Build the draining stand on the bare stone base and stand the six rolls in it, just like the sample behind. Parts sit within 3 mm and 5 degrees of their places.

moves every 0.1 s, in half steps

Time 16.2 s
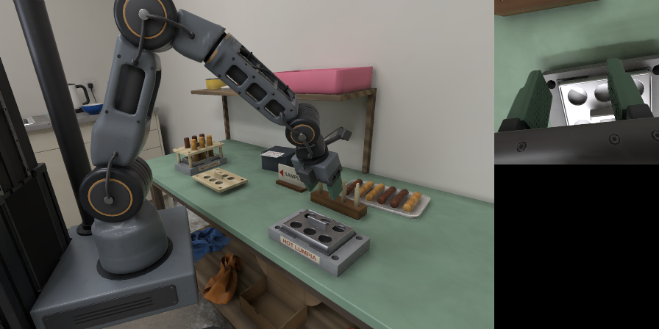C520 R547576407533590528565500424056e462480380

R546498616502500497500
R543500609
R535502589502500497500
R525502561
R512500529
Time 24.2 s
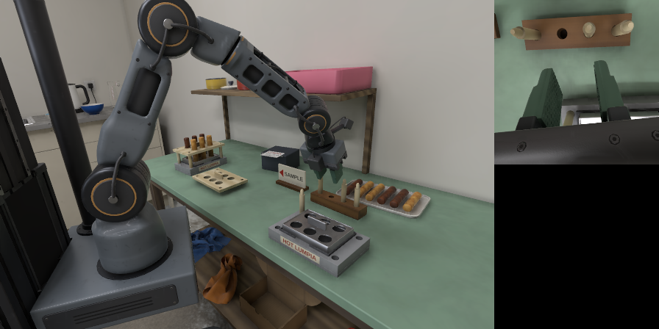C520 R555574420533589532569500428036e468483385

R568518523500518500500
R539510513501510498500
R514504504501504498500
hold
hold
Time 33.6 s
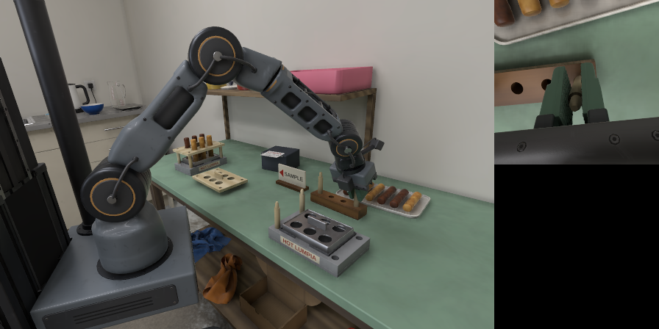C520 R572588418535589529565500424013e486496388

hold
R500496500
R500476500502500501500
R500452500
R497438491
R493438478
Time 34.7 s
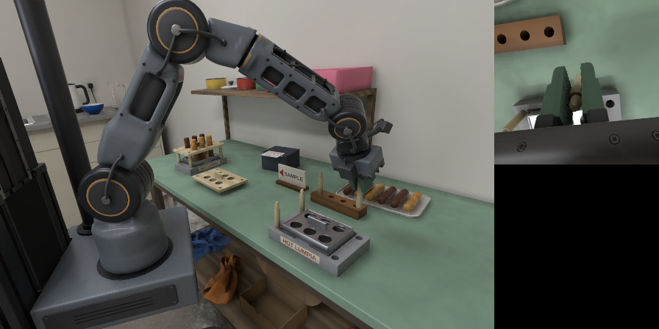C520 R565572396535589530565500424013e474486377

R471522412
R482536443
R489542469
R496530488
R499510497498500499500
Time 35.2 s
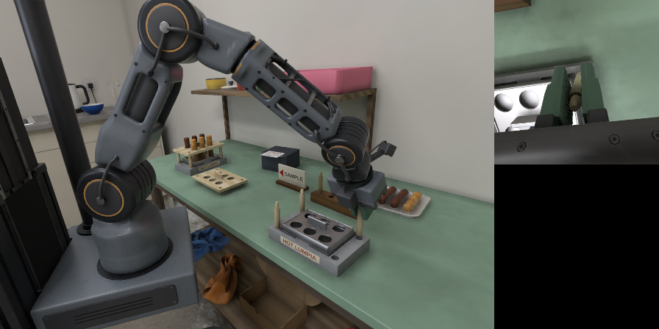C520 R561580382535589530565500424013e474486372

R500500500
hold
hold
R500504500
R501510498
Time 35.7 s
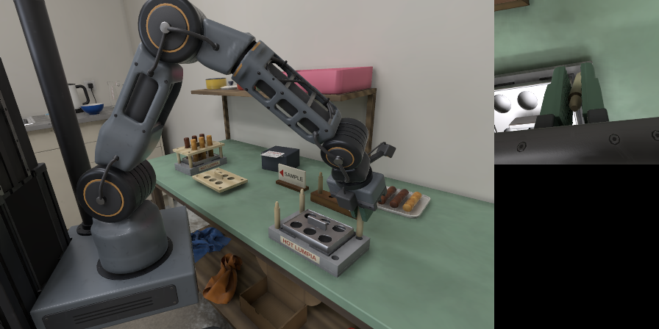C520 R560581382535589530565500424013e474486372

R501512498499500502500
R500510500
R500510500
R500514500
R500512500
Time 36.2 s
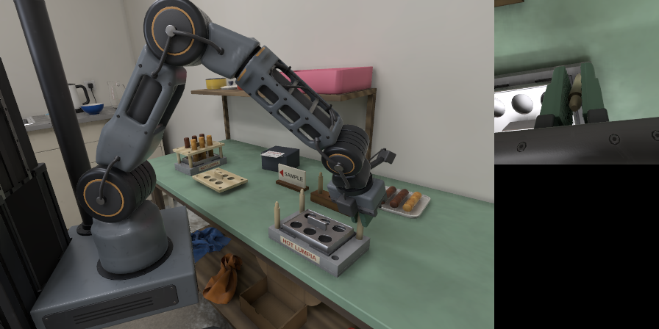C520 R561584381535589529565500424013e476487372

R500510500
R500510500
R500512500
R500512500
R500510500
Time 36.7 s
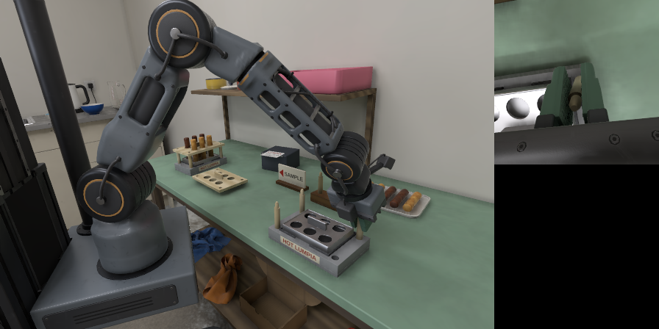C520 R561587381535589529565500424013e478489372

R500506500
hold
hold
R500502500500500500513
hold
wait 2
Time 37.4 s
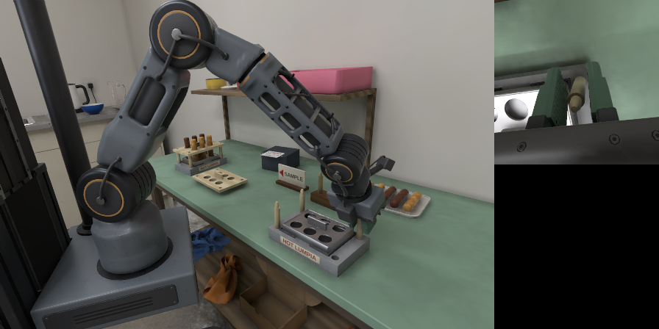C520 R561587381535589529565500424026e478489372

hold
hold
R500484500
R500458500
R499440504
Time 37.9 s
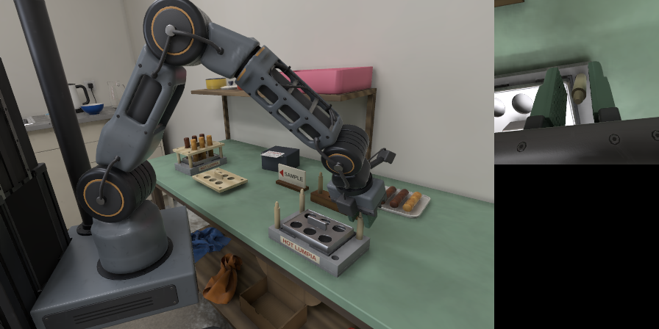C520 R561581381535589529565500424026e476487372

R500432512500498500500
R496440531500496500510
R490460560500492500500
R484482587500488500500
R481498607500486500500
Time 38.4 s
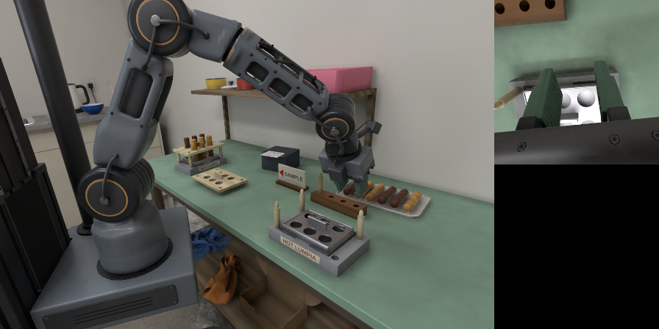C520 R558571397533589531570499429036e469483376

R477508616500484500500
R478514619500484500500
R479516617503484499500
R480518616503484499500
R481516602500486500500
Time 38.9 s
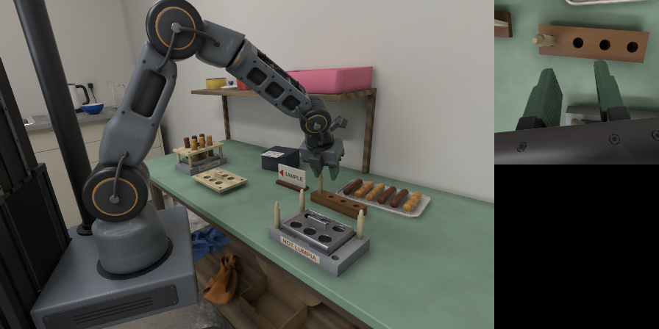C520 R552575428528589536580499440036e470485387

R485512581500488500500
R491508551
R496504524
hold
hold
hold
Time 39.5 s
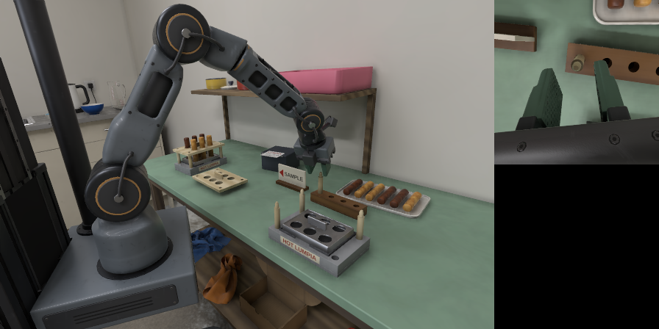C520 R550576438527589537582499443036e471486391

hold
R499522497500498500490
R498542499
R505548510
R515540521
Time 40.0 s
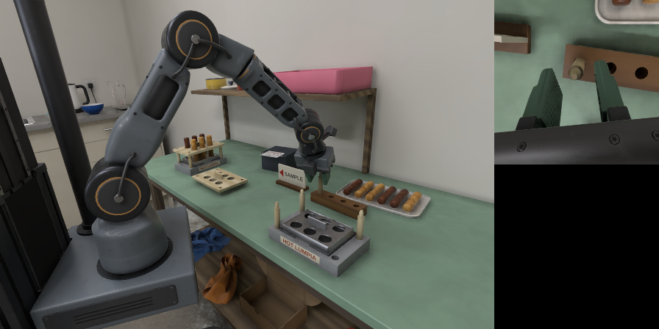C520 R551584439526589537583500444033e475489393

R516530523
R512522518
R506510509
hold
hold
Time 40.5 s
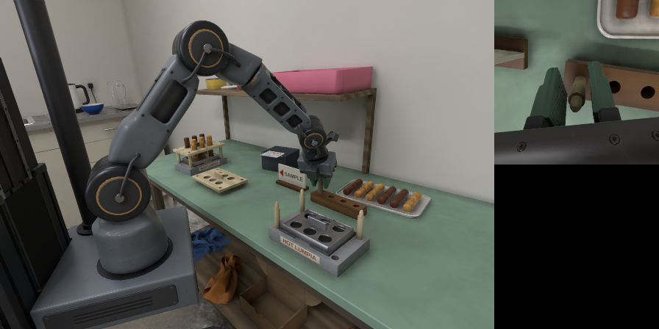C520 R553588442526589537583500444026e479492396

hold
R500500500502500501474
hold
hold
hold
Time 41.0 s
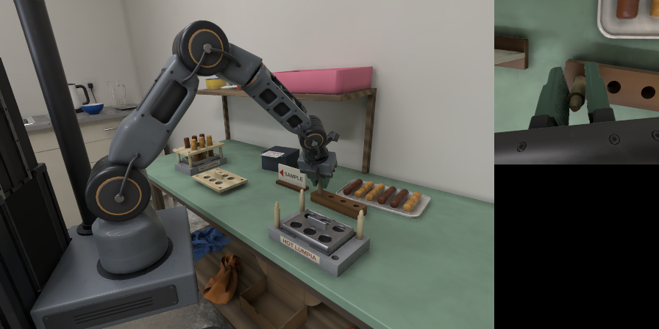C520 R553588442526589538582500443015e479492396

hold
hold
R500496500
R500476500
R500452500
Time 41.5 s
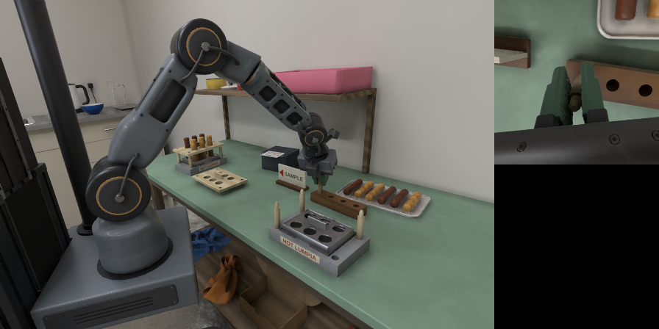C520 R553585442526589538582500443013e478492395

R498440492
R497440479498502499500
R493448448500506500500
R490462417500508500500
R488476394500510500500
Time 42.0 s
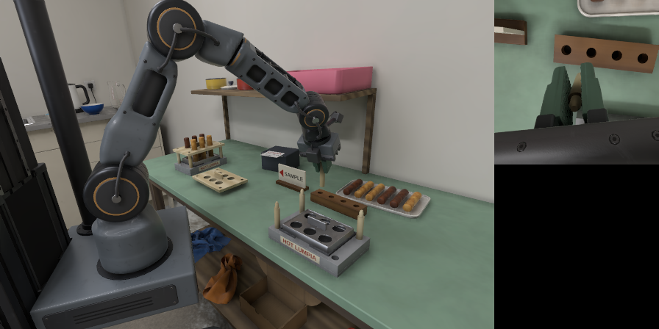C520 R551571429528589537580500440013e469485388

R486486386500512500500
R486492381499512502500
R486498379499512502500
R483502379500512500500
R483504379498512499500
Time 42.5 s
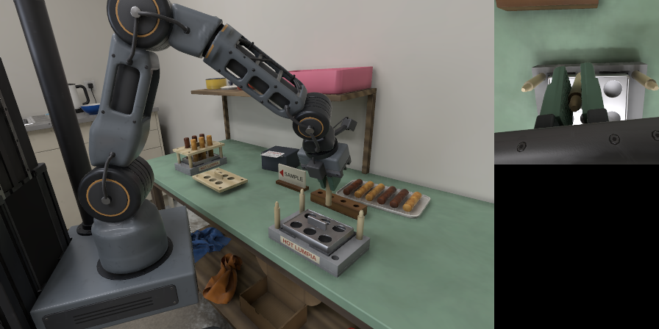C520 R547570396532588534573500431013e461480378

R483508379497512501500
R484512382499512502500
R483520394500512500500
R485530409500510500500
R489542440499506502500
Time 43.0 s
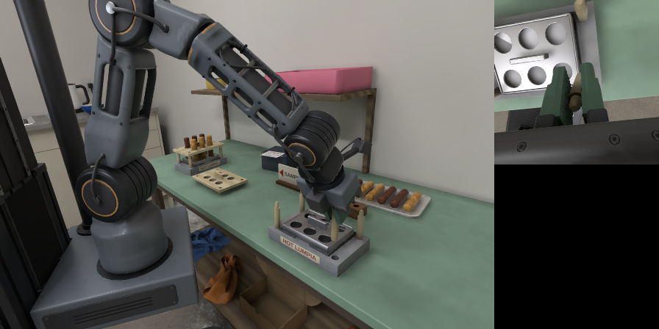C520 R543575369535589531566500424013e459479370

R495546468497504501500
R498530489
R499510497
hold
hold
R500502500
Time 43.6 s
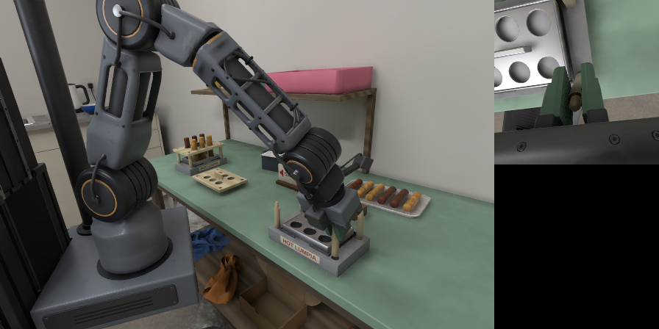C520 R543580366535589529565499424013e463481368

R501508498
R501512498
R501512498
R500510500
R500510500
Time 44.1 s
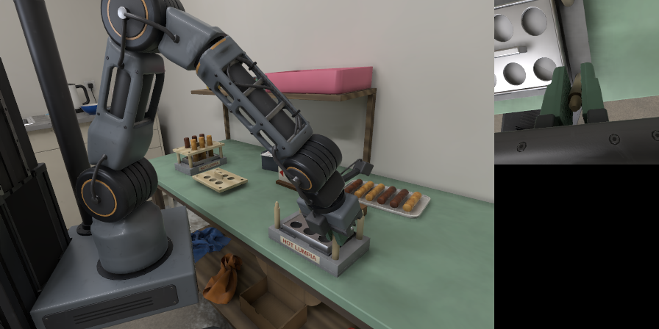C520 R543583366535589529565499424013e464482367

R500512500
R500512500
R500510500
R500510500
R500512500
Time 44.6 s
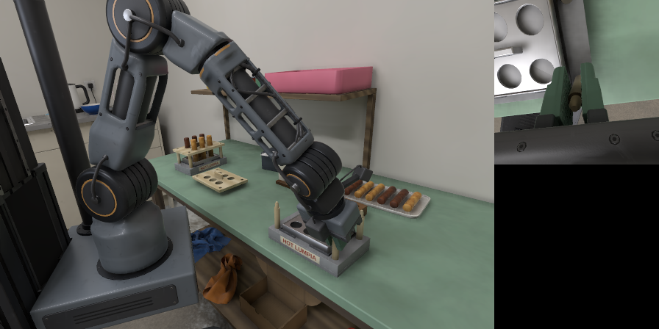C520 R543586366535589529565500424013e466482367

R500512500
R500508500
hold
hold
R500500500
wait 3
R500500500500500500513
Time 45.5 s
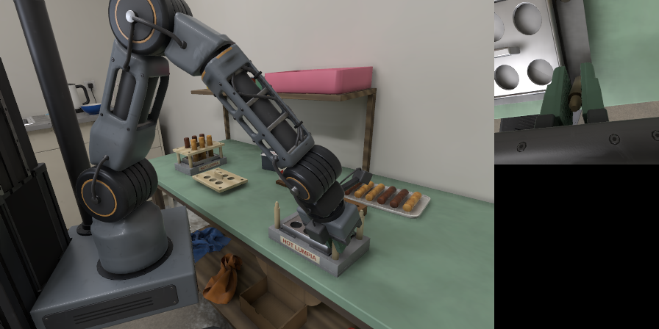C520 R543587366535589529565499424013e467483367

hold
hold
hold
hold
hold
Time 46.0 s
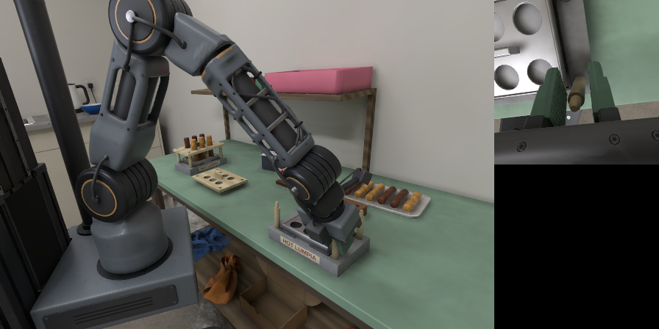C520 R543587366535589529565499424026e467483367

R500490500
R500464500
R498440503500498500500
R492428512501496498500
R483432530501488498534
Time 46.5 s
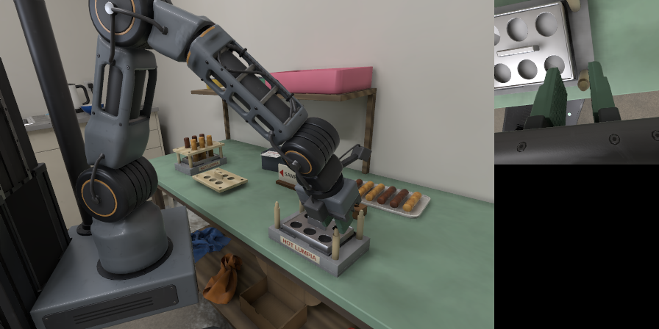C520 R541574368535588530566499425026e460480369

R466448559503478499500
R451468587504468498500
R439482606505460496500
R434492612505458496500
R432498616507456497500
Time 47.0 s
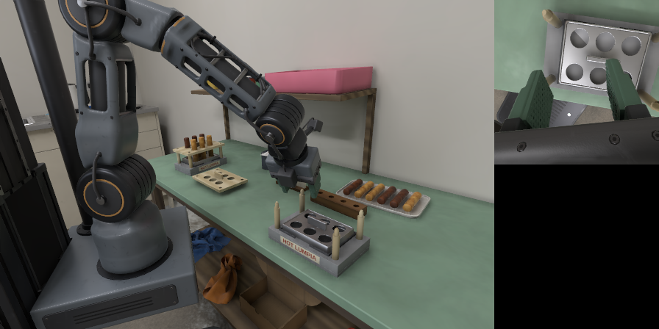C520 R527567393526587543587499451060e446476375

R431502617508456498500
R429502616508456498500
R429502616506454499500
R430502615507454500500
R430502615507456500500
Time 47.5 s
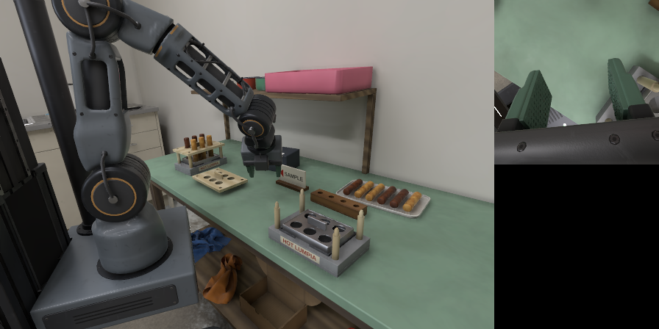C520 R508568425506584555599499490060e440475377

R430502615507456500500
R429504616509456501500
R430504615508456503500
R429502613508456503500
R429502613508456503500
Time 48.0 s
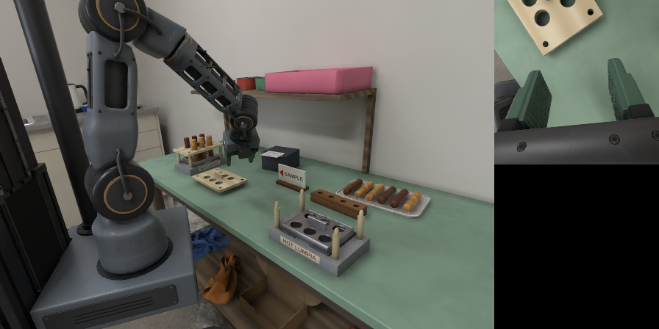C520 R488569455482580557595500530060e445476384

R431502613508456503500
R431502613508456503500
R435502603507458504500
R446502584505466503500
R464502560505478503500
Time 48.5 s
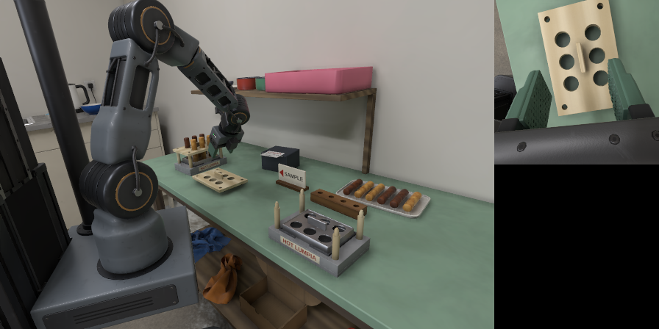C520 R472569481461577550579499562060e451480399

R483502530503490502500
hold
R500500500
hold
R498508503497500498464
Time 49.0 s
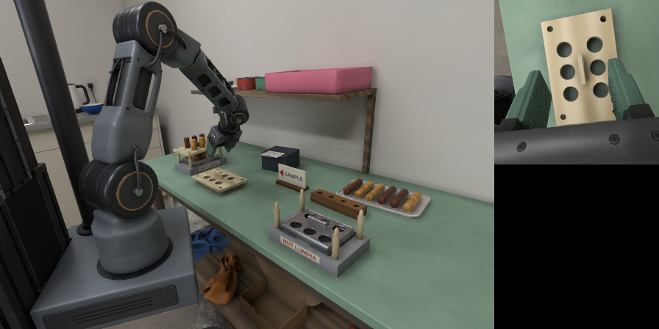C520 R471569484459576550577499564060e452482402

R491530511491500492500
R486554517486500489500
R482574520483500486500
R486580517484500487500
R492568509
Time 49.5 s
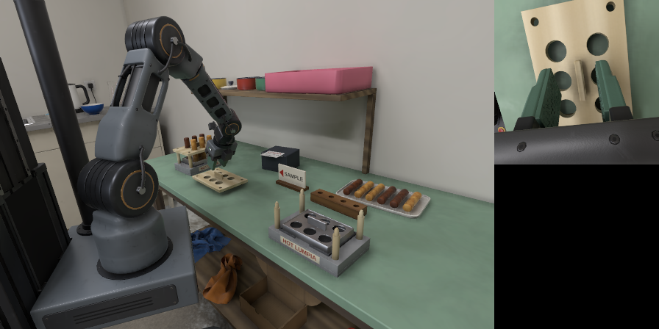C520 R467586488467586539577500564034e453486411

R498550503498500496500
R500536500
R500526500
hold
hold
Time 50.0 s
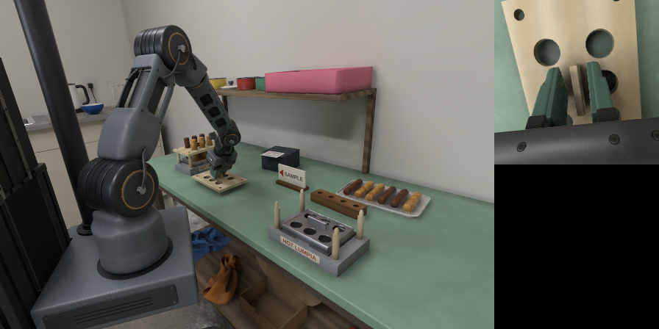C520 R467593488468586539577499564024e455490416

hold
hold
R500500500500500500476
hold
hold
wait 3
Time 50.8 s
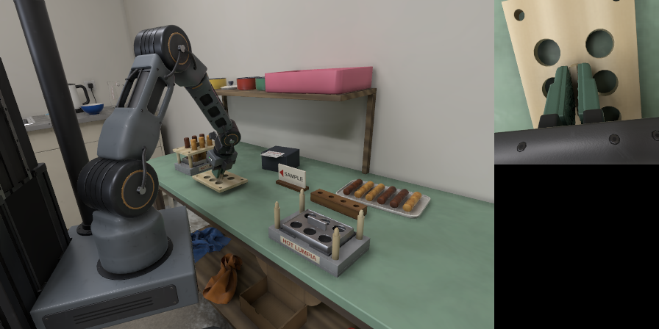C520 R467593488468586539577499564008e455490416

hold
hold
R502492497
R505472492
R516454475
R537448447
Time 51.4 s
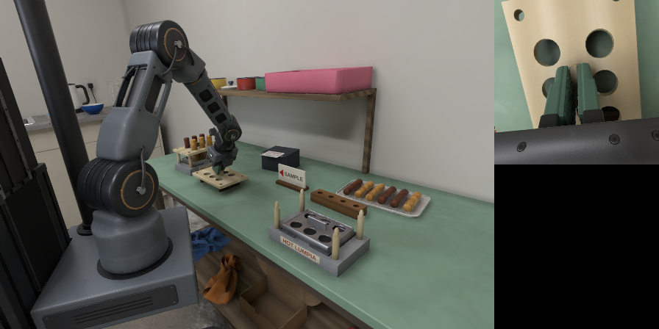C520 R468588486468586539577499564008e454487412

R553454425
R563462410
R568466403500498500500
R570470400
R570472400
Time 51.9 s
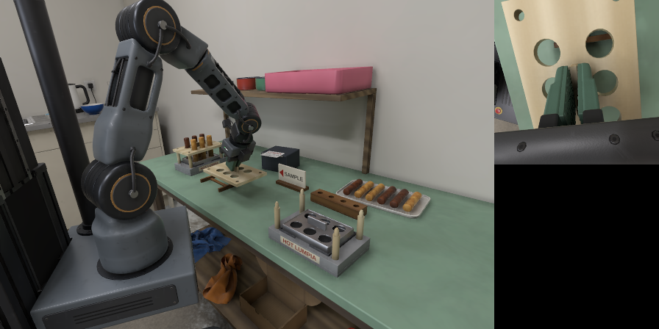C520 R485578462468586540577499564008e455481396

R570474400
R570474400
R570476400
R570476400498498499500
R571476398
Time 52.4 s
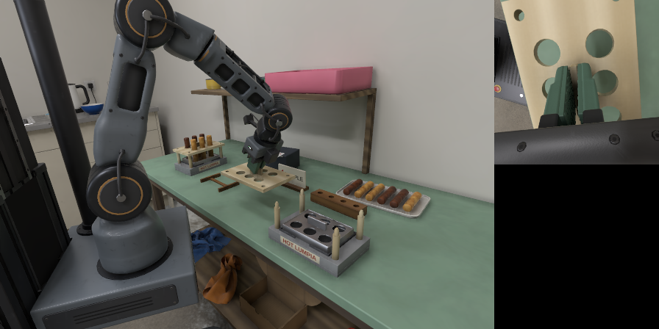C520 R504571435468586539576499565008e457479386

R571478398
R571482398
R570484395
R570488395
R568492399
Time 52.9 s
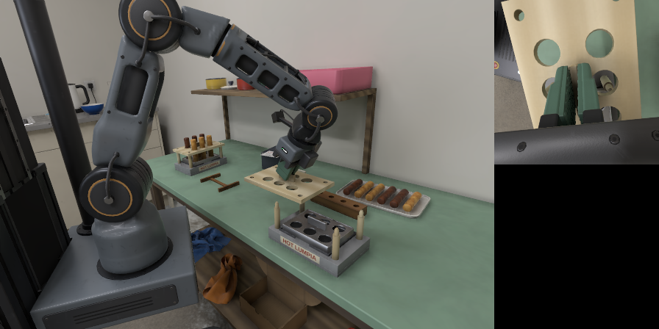C520 R523566407468587539576499565008e465481379

R565498407
R554510421
R537526447
R520532473500500500500
R507520490
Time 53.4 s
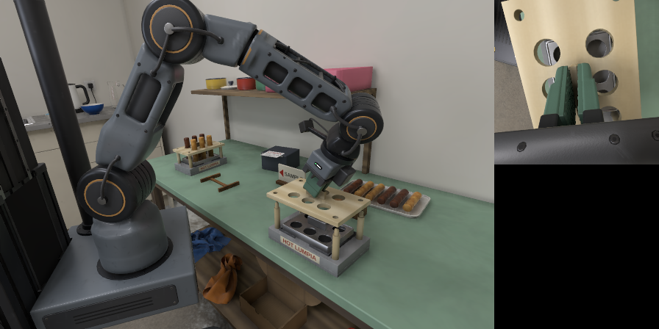C520 R534570389468587539576499565008e475487374

R502506497
hold
hold
R500502500
R500506500
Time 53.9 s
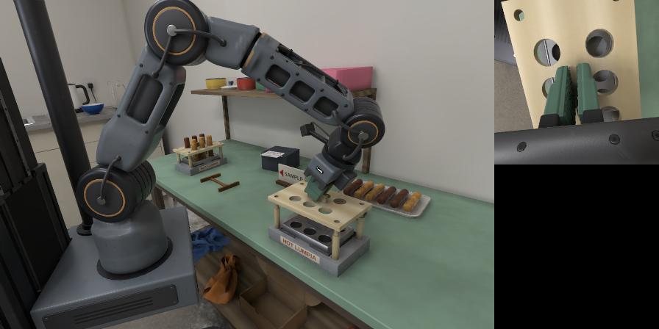C520 R535571389468587539576499565008e476487373

R502510501499500502500
R502510501
R500510500
R500510500
R500510500
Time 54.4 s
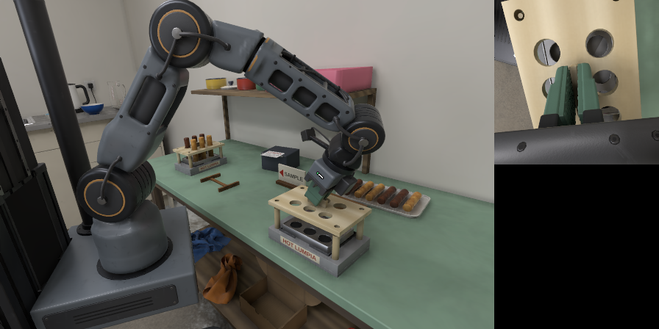C520 R535574389468587538576500565008e478488373

R500510500
R500510500
R500508500
R500504500
hold
hold
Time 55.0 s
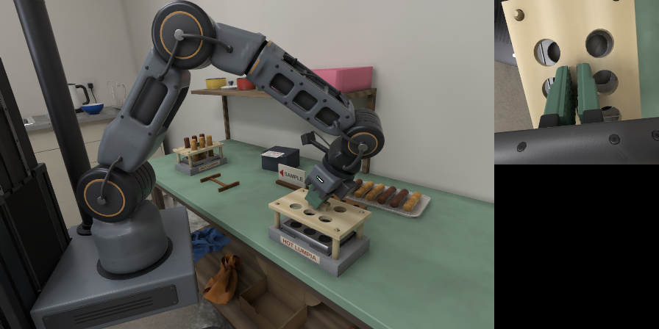C520 R535576389468587538576500565008e478489373

R500502500500500500515
hold
hold
hold
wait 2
R500488500
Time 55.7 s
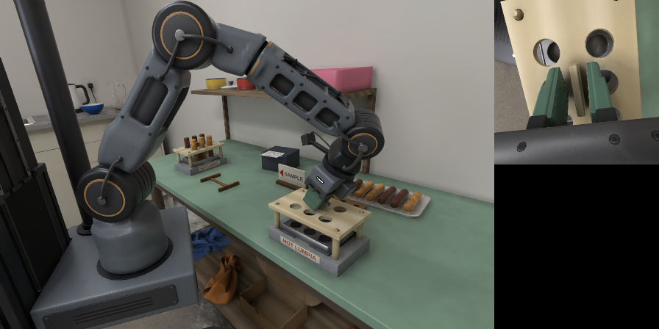C520 R535576389468587538576500565023e479489373

R502462501500498500500
R511446502497490498500
R526454505491478492500
R541474507487468484505
R551496509483460479500
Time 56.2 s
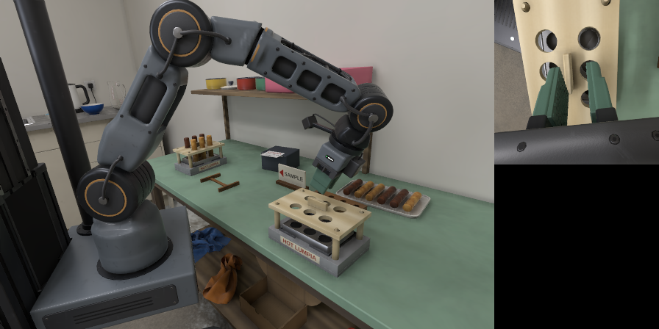C520 R540566390469591528566499575023e477488376

R557510511482454476500
R561518513486452474500
R561520513487452472500
R561522513490452472500
R562524514492454471500
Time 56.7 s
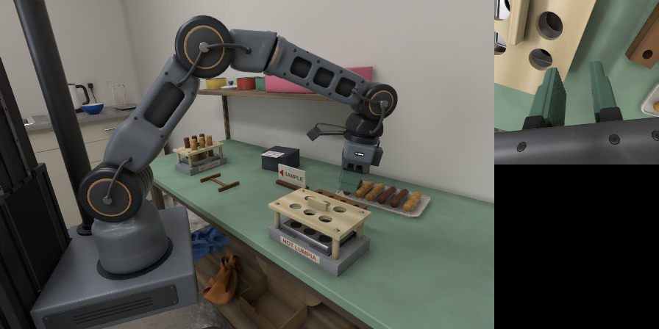C520 R556570393485599504527500596028e484494382

R562522514496454469500
R562522514497452467500
R563522517499452468500
R562522519504452469500
R562522519508454469500
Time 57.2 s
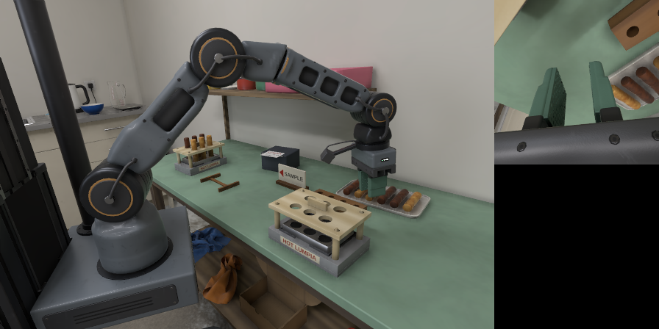C520 R573576398512599502483500599028e488498384

R562520519510454470500
R561522520511452472500
R561520520514452471500
R561520520516454472500
R555518519517460478500
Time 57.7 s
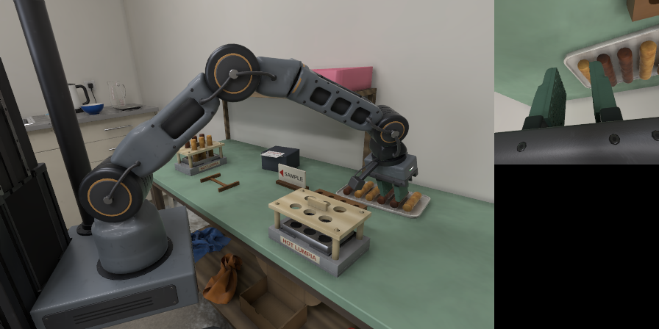C520 R589582404532592523442500581028e495505383

R542514516516466482500
R527508510513476487500
R512504503
hold
hold
